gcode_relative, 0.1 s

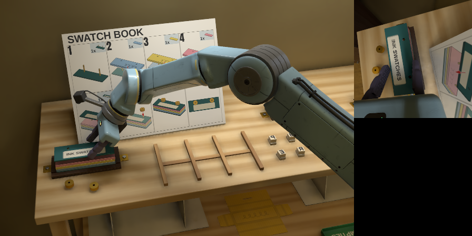R 570 565 59, 1 66 -75, 100 -1 1, 51. Base. Camera -271 527 763, 77 -17 -62, -22 -98 0

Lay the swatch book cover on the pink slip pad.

G91 G1 X-0.7 Y-0.1 Z-2.0 A0.0 B0.0 C0.0 S39.9
